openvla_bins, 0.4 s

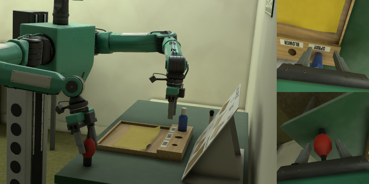R -167 183 1537, 23 97 5, 44 -15 89, 68. L 139 92 1912, -7 98 20, 23 -18 96, 60. Base. Camera 580, 7 -98 -21

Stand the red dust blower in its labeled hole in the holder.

128 127 128 129 126 128 97 93 90 174 128 128 128 139 128 128 128
